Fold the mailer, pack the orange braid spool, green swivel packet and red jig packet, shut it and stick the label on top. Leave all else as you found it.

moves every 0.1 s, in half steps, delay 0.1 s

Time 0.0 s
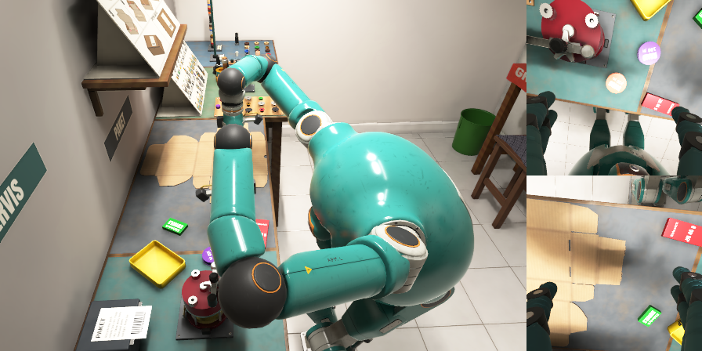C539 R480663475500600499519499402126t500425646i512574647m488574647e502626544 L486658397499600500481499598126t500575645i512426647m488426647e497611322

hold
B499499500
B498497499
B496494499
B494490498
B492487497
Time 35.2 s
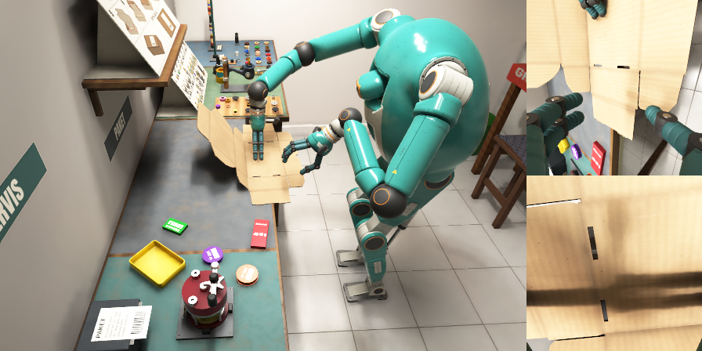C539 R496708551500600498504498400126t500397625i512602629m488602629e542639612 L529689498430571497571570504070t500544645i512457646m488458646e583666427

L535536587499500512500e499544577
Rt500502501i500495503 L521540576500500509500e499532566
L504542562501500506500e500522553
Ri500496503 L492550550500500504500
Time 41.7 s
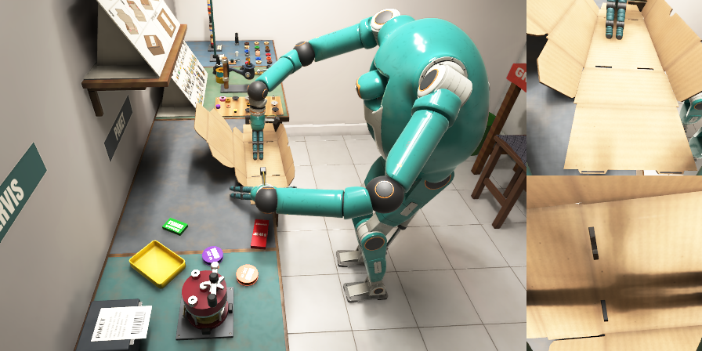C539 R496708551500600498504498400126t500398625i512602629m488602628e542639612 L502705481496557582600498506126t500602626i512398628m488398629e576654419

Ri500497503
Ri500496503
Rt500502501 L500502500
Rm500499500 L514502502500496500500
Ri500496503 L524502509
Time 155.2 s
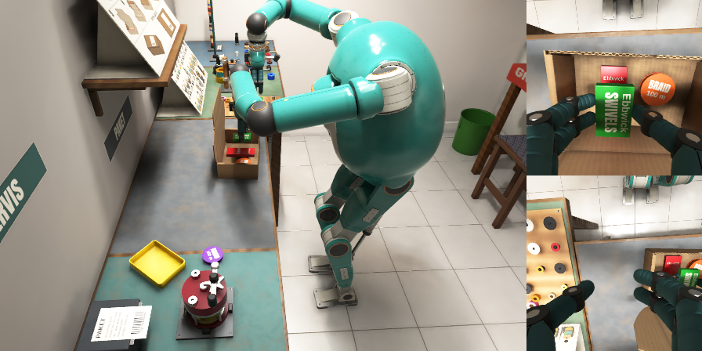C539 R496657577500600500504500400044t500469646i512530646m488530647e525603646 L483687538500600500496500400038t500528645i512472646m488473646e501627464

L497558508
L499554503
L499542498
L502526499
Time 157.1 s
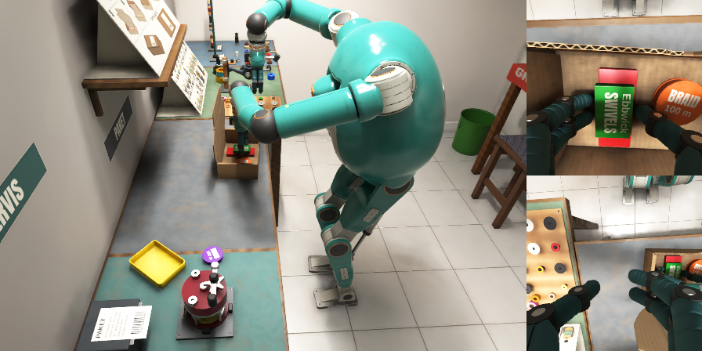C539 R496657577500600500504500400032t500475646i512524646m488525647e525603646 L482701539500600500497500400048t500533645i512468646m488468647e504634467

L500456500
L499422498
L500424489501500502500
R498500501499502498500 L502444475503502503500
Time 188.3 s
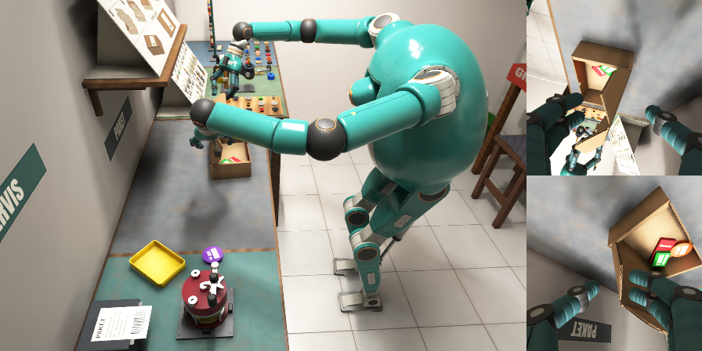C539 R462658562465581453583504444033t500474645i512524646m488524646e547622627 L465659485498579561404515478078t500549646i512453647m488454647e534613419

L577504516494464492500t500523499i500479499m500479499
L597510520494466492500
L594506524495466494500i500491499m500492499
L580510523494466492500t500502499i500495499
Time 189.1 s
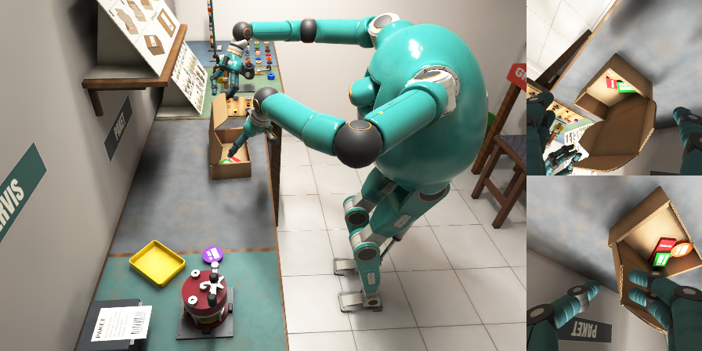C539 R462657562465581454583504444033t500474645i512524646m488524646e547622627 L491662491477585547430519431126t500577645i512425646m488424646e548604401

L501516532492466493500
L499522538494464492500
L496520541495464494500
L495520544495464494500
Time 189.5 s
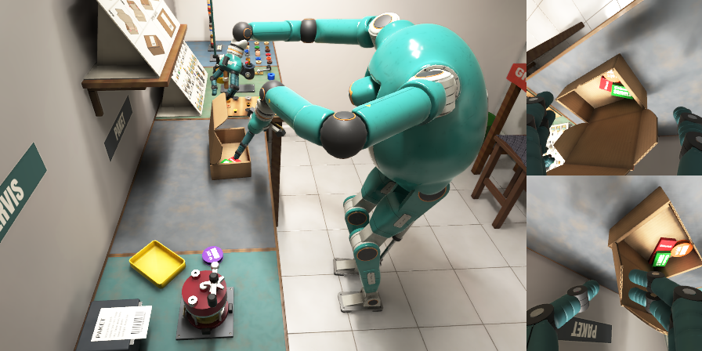C539 R462657562465581454583504444033t500474645i512524646m488524646e547621627 L491666498470588536451518415126t500577645i512425646m488424646e542603408

L493522549492464493500
L492524552492464493500
L492526550493464494500
L490526546495464494500
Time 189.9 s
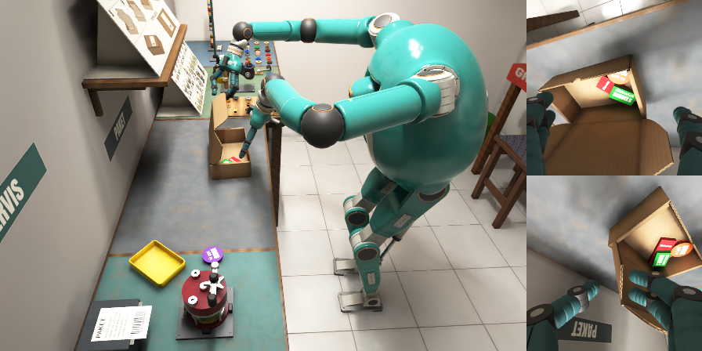C539 R461657562465581454583504444033t500474645i512524646m488524646e547621627 L490670508467591523476515404126t500577645i512425646m488424646e533606421

L487526545495468494500
L483526545496472495500
L469530543496474495500
L454532540496476495500
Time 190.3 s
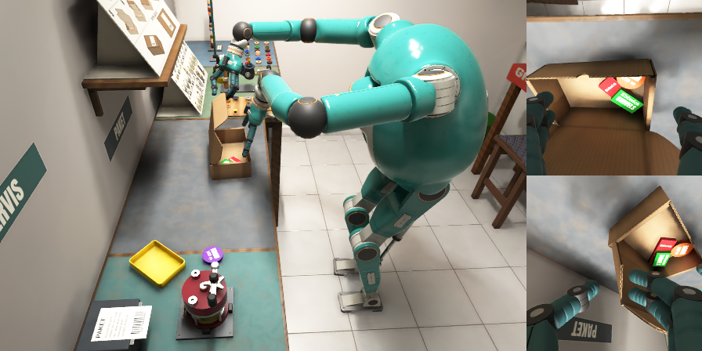C539 R462657562465581454583504444033t500474645i512524646m488524646e547621627 L487676518467594512499512401126t500577645i512425646m488424646e527610437

L444534541497476497500
L440532538497478497500
L462520523497488499500
L486506508
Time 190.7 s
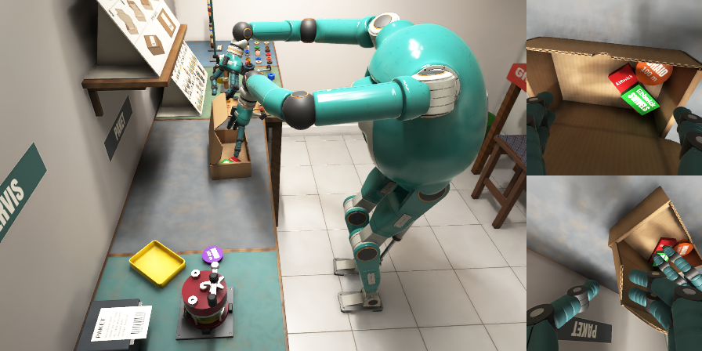C539 R461657562465581454583504444033t500474645i512524646m488524646e547621627 L475683526469595503516509402126t500577645i512425646m488424646e525615455

hold
hold
R507518492499504507500 L488514499500504500500e499500503
R513534485498508514500 L477526497500508500500
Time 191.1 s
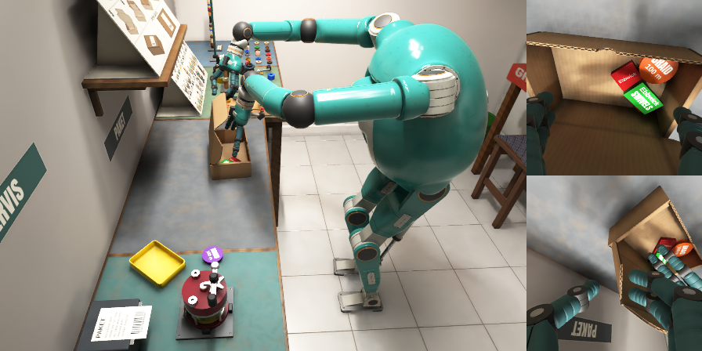C539 R462657562464581454582504443033t500474645i512524646m488524646e547621627 L474684526468595503516509402126t500577645i512425646m488424646e525615457

R509540481499506512500 L482532499500508500500
R497534479499504507500 L491534500
R486536478 L497540497
R478534481 L498540496
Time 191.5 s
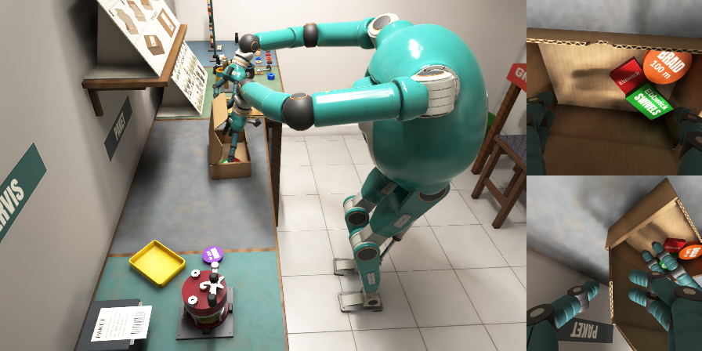C539 R462666558456578455579510440033t500474645i512524646m488524646e550627629 L471691526469595504512508401126t500577645i512425646m488424646e525618459

R484520488 L499526498
hold
hold
hold
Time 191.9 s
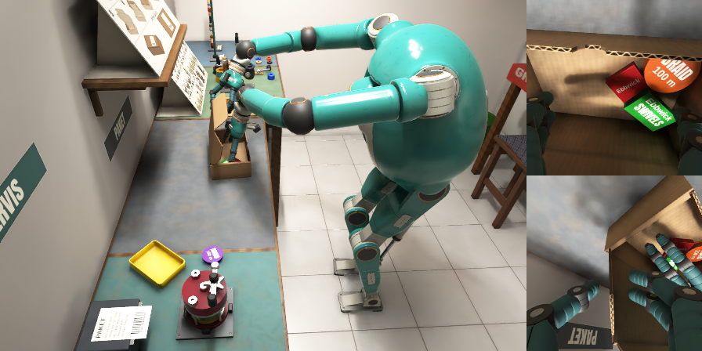C539 R459669556456578455579510440033t500474645i512524646m488524646e548629625 L471696526468595504512509401126t500577645i512425646m488424646e525622459

Rt500503500i500497500m500497500 L498508501
Rt500504500i500496500m500496500 L496516502
L498520501
R500500500t500504500i500496500m500496500 L500518500
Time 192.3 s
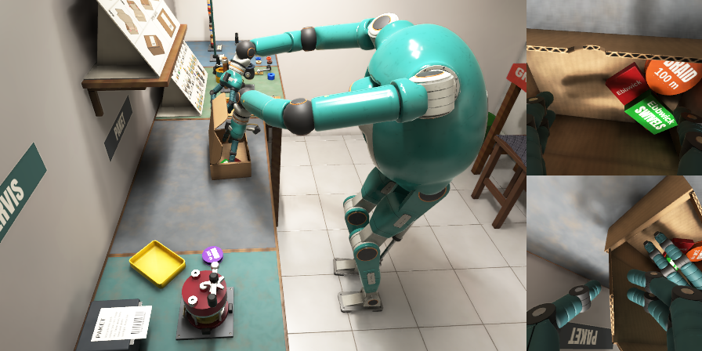C539 R459669556456578455579510440027t500477645i512522646m488521646e548629625 L471698526468595504512509401126t500577645i512425646m488424646e526623460

Rt500504500i500496500m500496500 L500516500
Ri500496500m500496500 L500512500
Rt500504500i500496500m500496500 L500512500
Rt500504500i500496500m500496500 L498510501
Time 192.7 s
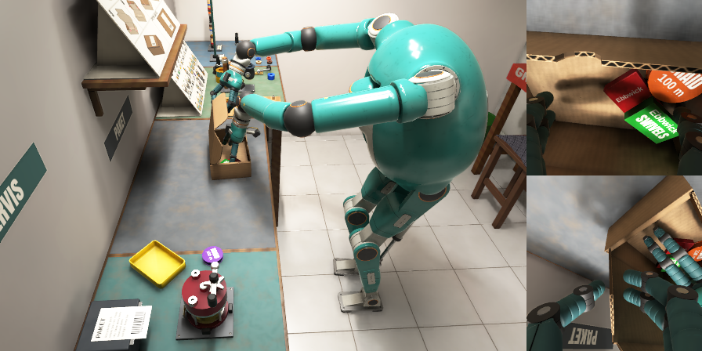C539 R459669556456578455579510440019t500481645i512518646m488517646e548629625 L471701526468595504512509401126t500577645i512425646m488424646e526625461

Ri500496500m500496500 L497506508
Rt500504500i500496500m500496500 L495502518
Rt500504500i500496500m500496500 L493500523
Ri500496500m500496500 L493498523
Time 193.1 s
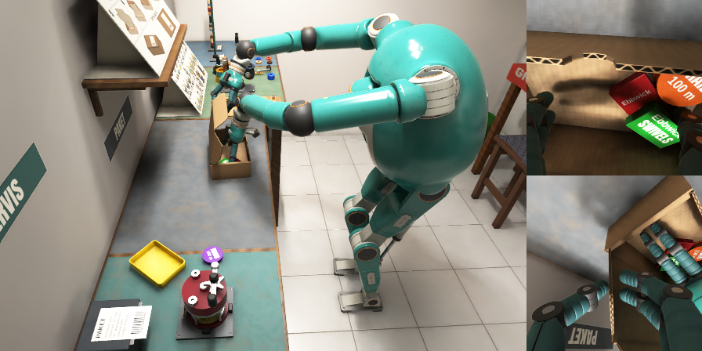C539 R459669556456578455579510440010t500486645i512513646m488513646e548629625 L470702528469595504512508401126t500577645i512425646m488424646e527626463

Rt500504500i500496500m500496500 L493498523
Rt500504500i500496500m500496500 L495498522
Rt500504500i500496500m500496500 L499488513
Rt500504500i500496500m500496500 L503476501
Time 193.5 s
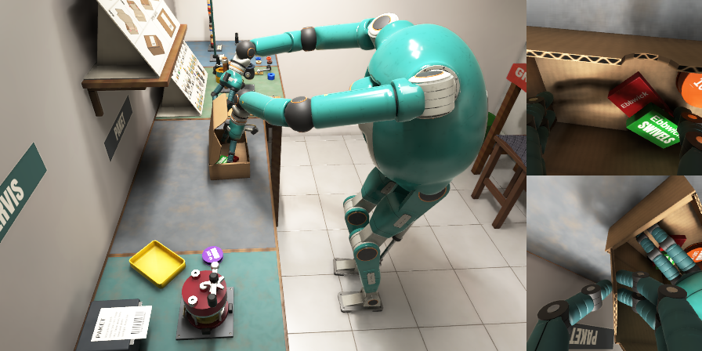C539 R459669556456578455579510440002t500490645i512509646m488508646e548629625 L469702533469595504512508401126t500577645i512425646m488424646e527626469

R500500500t500501500i500499500m500499500 L509472491502492495500
Rt500508496i500494497m500495497 L514476487502484490500
Rt500515492i500489494m500489494 L517482488502480486500
Rt500520488i500485492m500485492 L518492487504478485500e498490495
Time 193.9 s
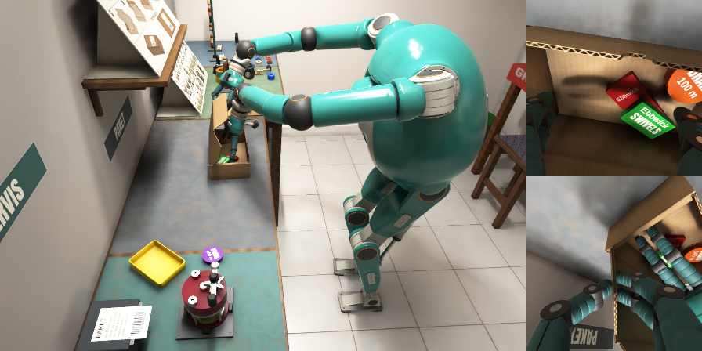C539 R459669556456578455579510440000t500491645i512508646m488507646e548629625 L471696531473596503520509402126t500577645i512425646m488424646e526624467

Rt500519490 L518502486506476484500
L514506487506478484500
L510508493502486490500
hold
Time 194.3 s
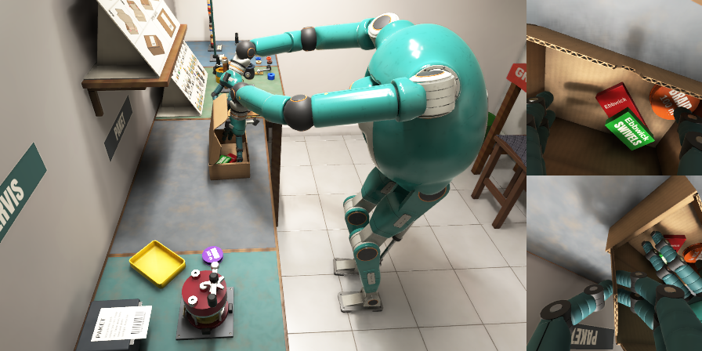C539 R459669556456578455579510440000t500492644i512507646m488506646e548629625 L475697528483599503537509407126t500577645i512425646m488424646e526623466

hold
hold
L499506498
L498512496500502500500
L498514496
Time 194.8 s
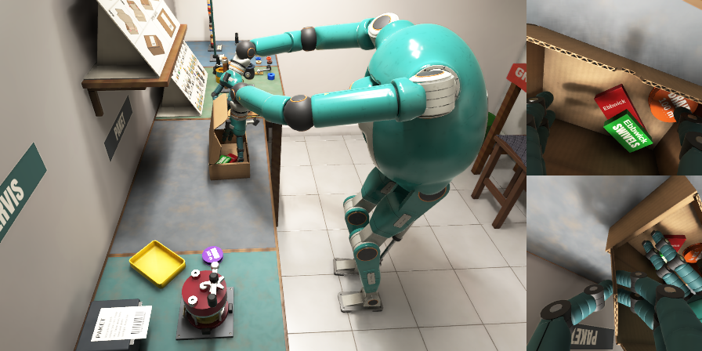C539 R459669556456578455579510440000t500492644i512507646m488506646e548629625 L475697528483599503537509408126t500577645i512425646m488424646e526623466

L499512498500502500500
hold
hold
hold
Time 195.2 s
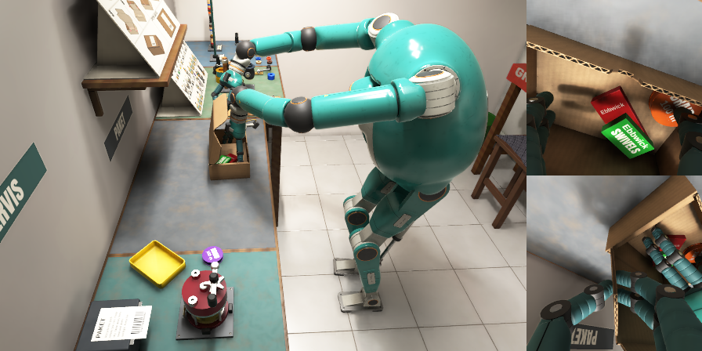C539 R459669556456578455579510440000t500492644i512507646m488506646e548629625 L475700528484599503536509407126t500577645i512425646m488424646e527625466

hold
Lt500499500
L498502501500502500500
L494502507501504502500
L492500510
L490500513500504504500
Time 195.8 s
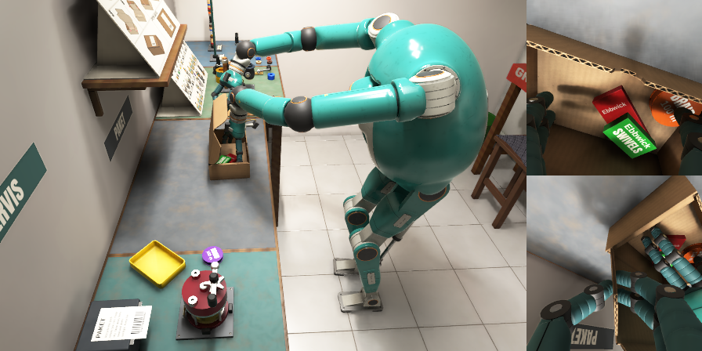C539 R459669556456578455579510440000t500492644i512507646m488506646e548629625 L474700529483599503535509407126t500578644i512425646m488424646e527625467

L490500513500504504500
L492502512499504503500
L492502512499504503500t500498501
L492500512500506504500
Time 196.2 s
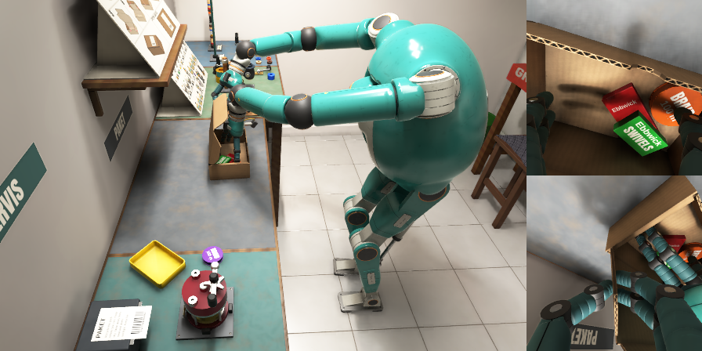C539 R459669556456578455579510440000t500492644i512507646m488506646e548629625 L472700531481598502532508405126t500577644i512425646m488424646e527625471

L493500508
hold
hold
hold
L505482496498502505500t500490501i500508501m500510501
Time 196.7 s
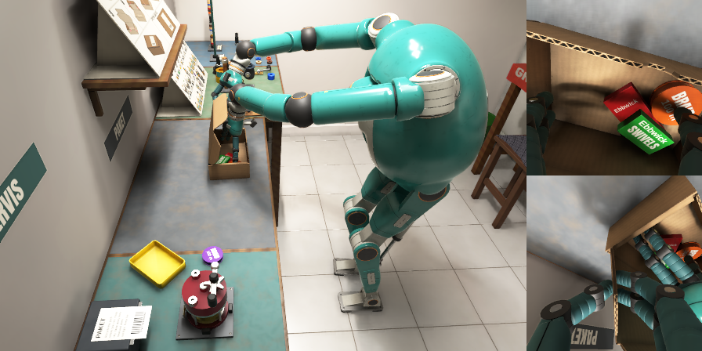C539 R459669556456578455579510440000t500492644i512507646m488506646e548629625 L471700533480598502530509405126t500577644i512425646m488424646e528625473

L513460490498504510500t500486501i500511501m500514501
L524448480499506513500t500487500i500513500m500513500
L536450473500508515500t500491500i500512500m500511500
L546450466501508517500t500493500i500511500m500511500e492460418
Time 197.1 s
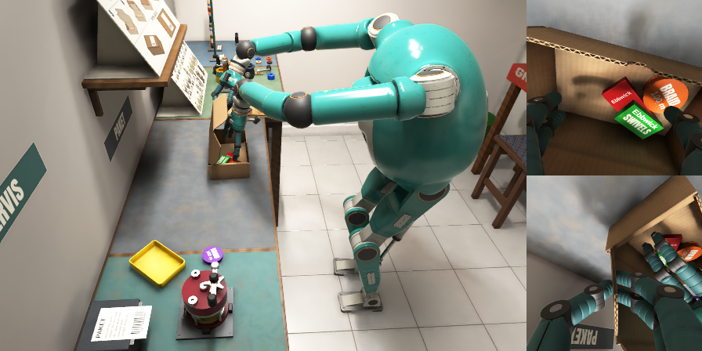C539 R459669556456578455579510440000t500492644i512507646m488506646e548629625 L474693531473596502526510404111t500564646i512435647m488437647e526621465

L553450461501510517500t500495500i500512500m500511500
L544454456498518516500t500495500i500512500m500511500
L532458453496524515500t500494500i500512500m500511500
L524462450494528511500t500493500i500512500m500511500
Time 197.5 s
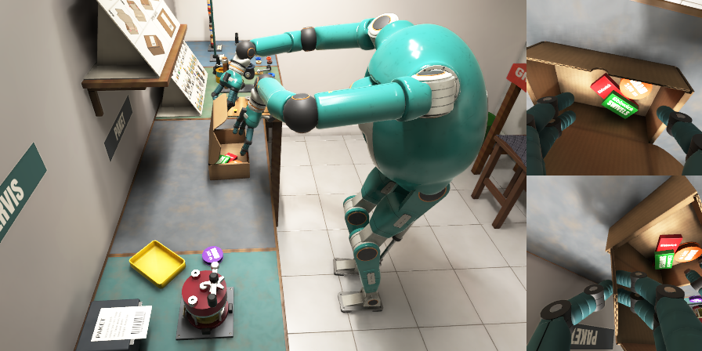C539 R459669556456578455579510440000t500492644i512507646m488506646e548629625 L483682522461592506516513402090t500557646i512449647m488449647e525613447

L519464450492532512500t500492500i500512500m500511500
L517466451492532512500t500491500i500512500m500512500
L517470451492532512500t500491500i500512500m500512500
L513472455492532512500t500491500i500512500m500512500
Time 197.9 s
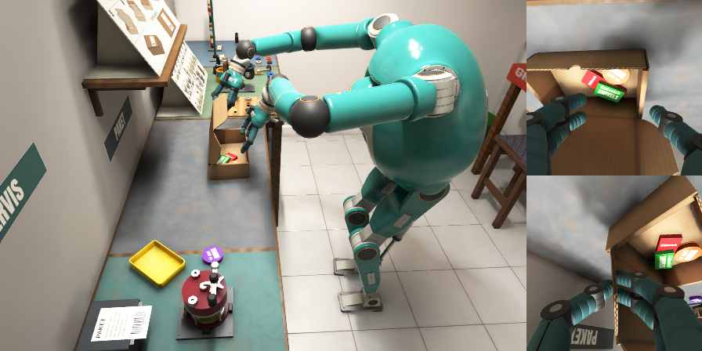C539 R459669556456578455579510440000t500492644i512507646m488506646e548629625 L487674511453588512493509401069t500548646i512463647m488462647e528606432

L511474460492532512500t500491500i500505500m500506500
L504478465492532512500t500489500i500505500m500506500
L495482469492532512500t500488500i500503500
L482482471492532512500t500495500i500501500m500502500e525476463
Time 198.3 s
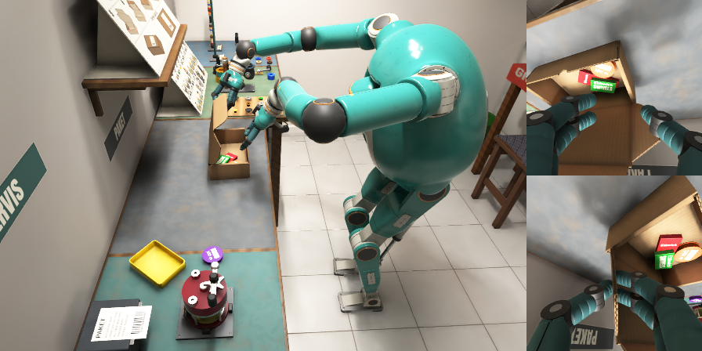C539 R459669556456578455579510440000t500492644i512507646m488506646e548629625 L489668503449584519468502405048t500537646i512472647m488472647e534602419

L472482471492532512500t500495499i500506499m500506499e525476467
L460484470494530511500t500496500i500501500m500501500e522482470
L454490470494530511500t500494499i500504499m500504499e519488474
L446492472493532514500t500489497i500506498m500506498e514492483
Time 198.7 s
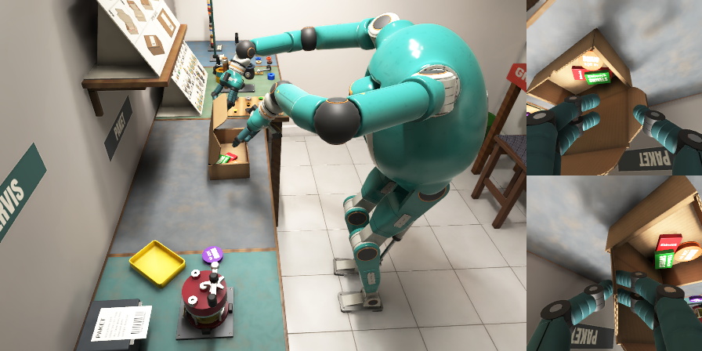C539 R459669556456577455579510440000t500492644i512507646m488506646e548629625 L483664496446580527447493415035t500529645i512476646m488477647e539597412

L444488477493530514500t500498500i500498500m500498500
L463494486497518508500t500501501i500497501
L487498495499506503500
hold
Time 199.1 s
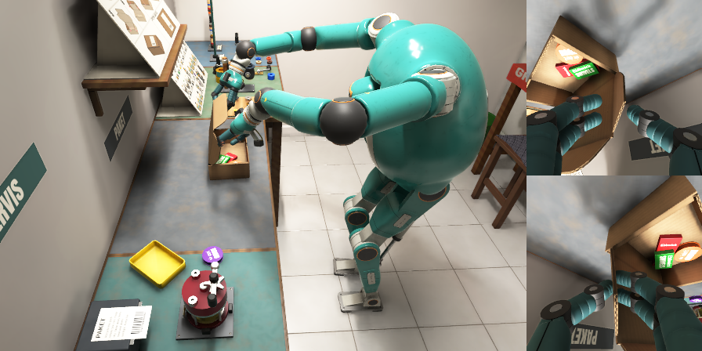C539 R459669556456578455579510440000t500492644i512507646m488506646e548629625 L472662492446577534432485428029t500524645i512477646m488477646e541596410

hold
L488510499495512504500
L477520497492524506500
L473526499493522503500
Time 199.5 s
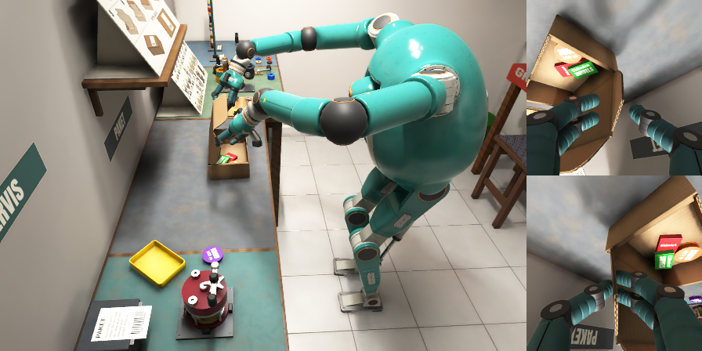C539 R459669556456578455579510440000t500492644i512507646m488506646e548629625 L471663492446577535430483431033t500526646i512475647m488475646e541596410

L476526504495514502500
L479530512497508503500
L480530513497504503500
L487518510
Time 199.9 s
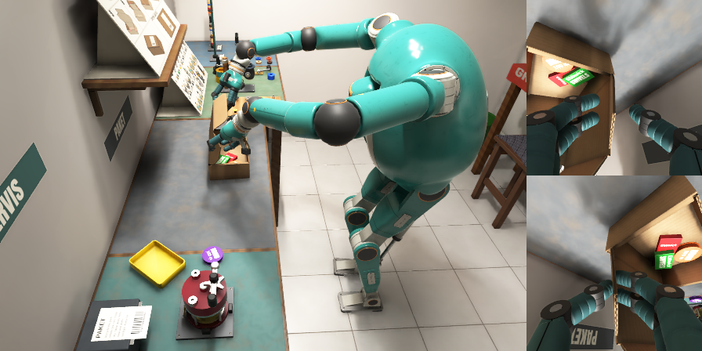C539 R459669556456578455579510440000t500492644i512507646m488506646e548629625 L466669493449577538423478441033t500526646i512475647m488475646e538599413

L495506504
hold
hold
Rt500519490i500484493m500485493 Lt500495500i500504500m500504500
Li500505500m500505500
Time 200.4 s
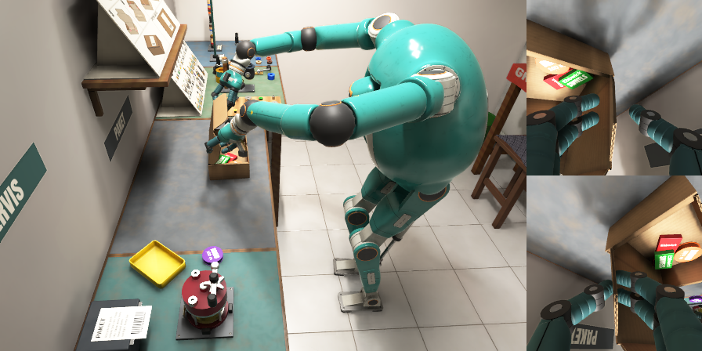C539 R459669556456578455579510440000t500492644i512507646m488506646e548629625 L464671494449577538422477441033t500526646i512475647m488475646e537600415

Rt500520489i500484492m500484492 Lt500495500i500505500
Lt500495500i500505500m500505500
Lt500495500i500505500m500505500
Lt500495500i500505500m500505500
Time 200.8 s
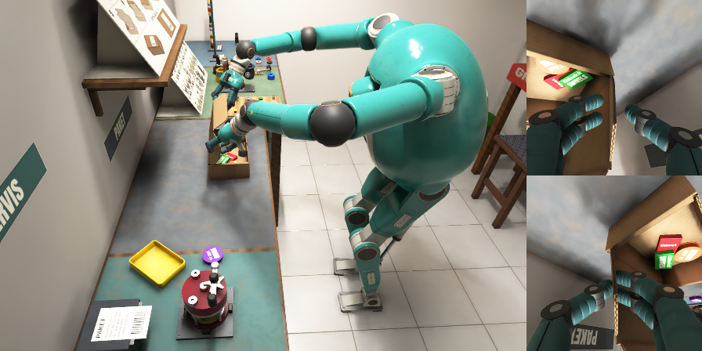C539 R459669556456578455579510440000t500492644i512507646m488506646e548629625 L464671494449577538422477441022t500520646i512480647m488480646e537600415

Lt500495500i500505500m500505500
Lt500495500i500505500m500505500
Lt500495500i500505500m500505500
Lt500495500i500505500m500505500
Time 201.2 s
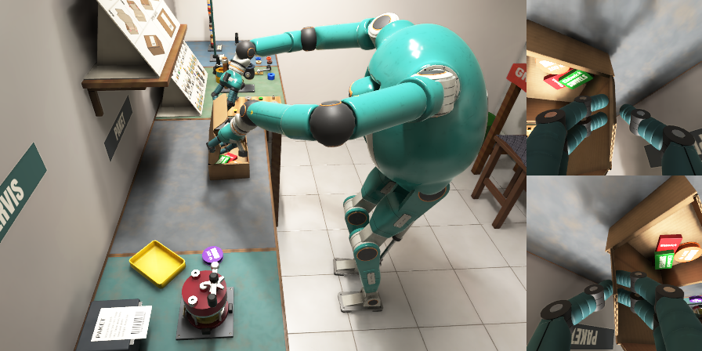C539 R459669556456578455579510440000t500492644i512507646m488506646e548629625 L464671494449577538422477441011t500514646i512486647m488486647e537600415

Lt500495500i500505500m500505500
Lt500495500i500505500m500505500
R502500499498502501500 L502500499502498499500t500496500i500506500m500505500
R512502497493512499500 L508502503509486496500t500495498i500504498m500503498
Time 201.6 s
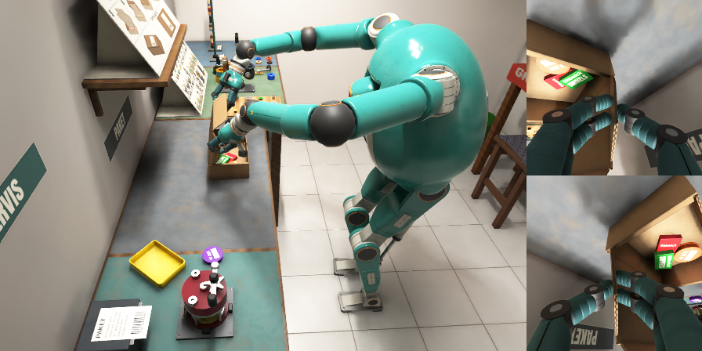C539 R459669556456578455579510440000t500492644i512507646m488506646e548629625 L464671494449577538422477441001t500509646i512491647m488490647e537600415

R522502495488524497500 L513504510515472493500t500487493i500510495m500510495
R526502495485530496500 L517504514519466494500t500479487i500515491m500515491
R527500492485532496500 L520504515521466493500t500478486i500517491m500517491
R527500492484530494500e516506517 L520502515521466493500t500478487i500517491m500517491
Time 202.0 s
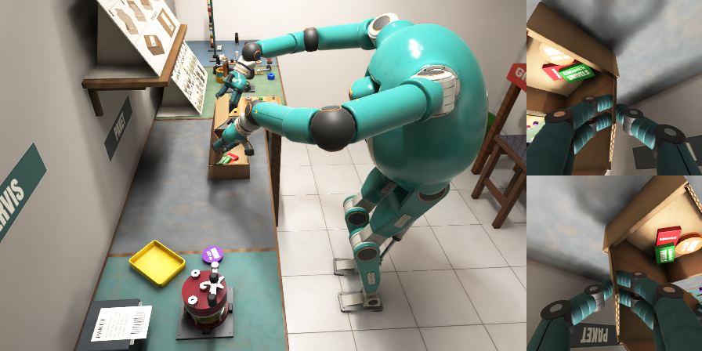C539 R463670555451575456569503428000t500492644i512507646m488506646e551631628 L467672496445576536433486427000t500507645i512493646m488492646e537604414

R525500491481528493500 L518502516520466491500t500479488m500517492
R525500491481528491500 L521502517523468492500
R525498491478528490500 L522500519523468492500
R525498491478526490500 L524500520525470493500
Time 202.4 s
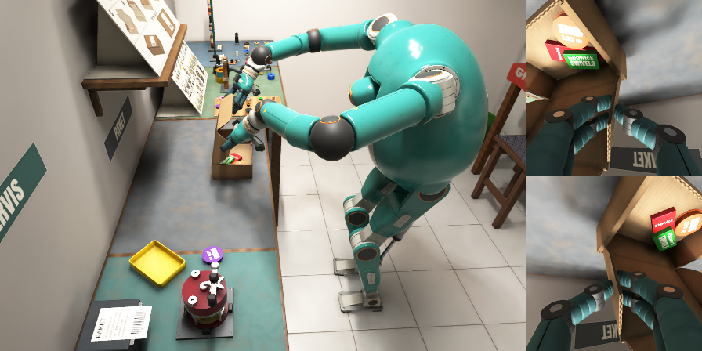C539 R468670554445573458551490415000t500492644i512507646m488507646e555633631 L471672499441573533453503412000t500506645i512493646m488492646e538609413

R525498491479526492500 L522500521527472492500
R523500488481528497500 L524500520527472497500
R525502487481530502500 L525502522524470500500
R525502487482530504500m500483491 L526506523521468504500
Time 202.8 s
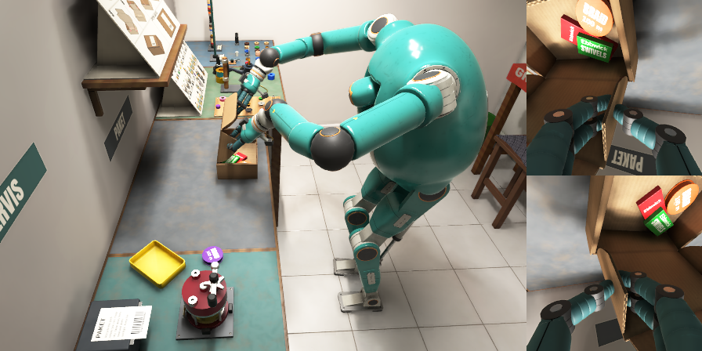C539 R473670552440569460532475409000t500493644i512507646m488507646e558638632 L476672502437570533475522406000t500506644i512492646m488492646e539616413

R523502488485528505500 L524504524519468507500
R513500490489516505500 L514502518513480505500
hold
R500500496498500501500 Lt500480489i500520490m500518491
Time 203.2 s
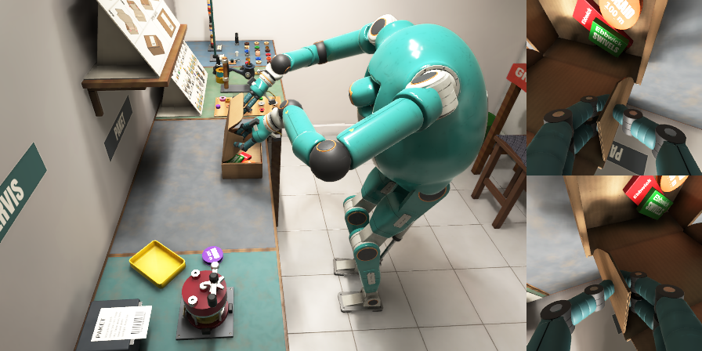C539 R477670551431564465515466407000t500493644i512507646m488507646e562646631 L480672506428564528494534406000t500506644i512491647m488492646e539626416

hold
hold
R511508495499496513500 L511512504498504514500e506514499
R520516495500496529500 L520520504497504528500e514536496
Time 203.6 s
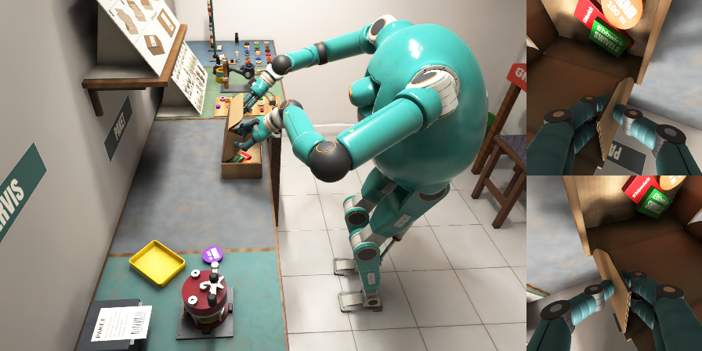C539 R477670551431563466514465407000t500493644i512507646m488507646e563646631 L480672506428564528495535406000t500506644i512492647m488492646e539626416

R527520497499494533500 L526526504497506532500
R524520496499492533500 L523526503495506533500
R521520497502492534500 L519526503495508533500
R521524497504492533500 L519530503493510534500
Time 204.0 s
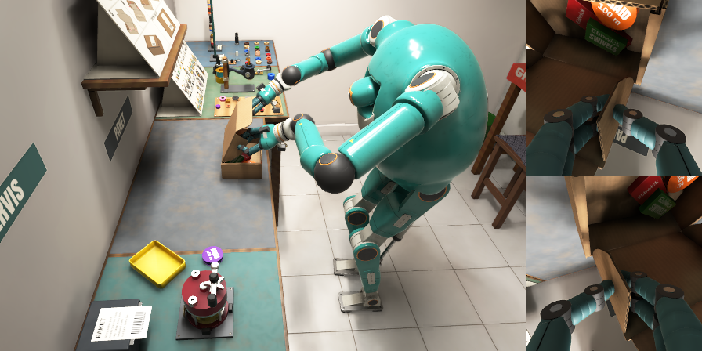C539 R481673551420547464523469408000t500493644i512507646m488507646e574655633 L484676505416547528486531406000t500506644i512491647m488492646e543635415

R520524495507492534500t500518490i500482491m500482491 L519532503491508533500
R518526496508494533500 L516534502487504530500
R513522499514498527500 L513528501482502523500e509530516
R509516500518502520500 L511522500478500519500e499518518
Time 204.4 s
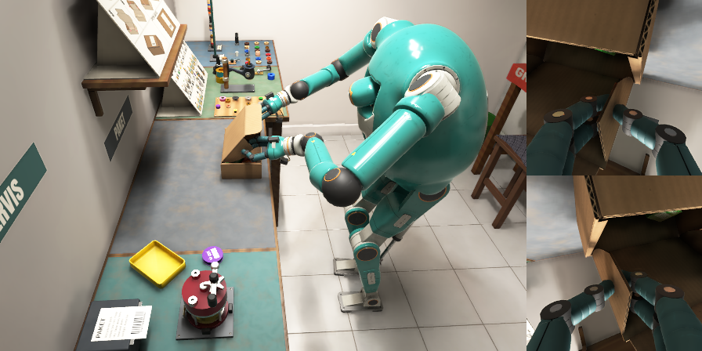C539 R485678552412528463533480408000t500493644i512508646m488507646e587665631 L487680505408527529476521405000t500506644i512491647m488492646e548645415

R504508500515502513500 L504514500484498509500
L503510501493500503500
hold
hold
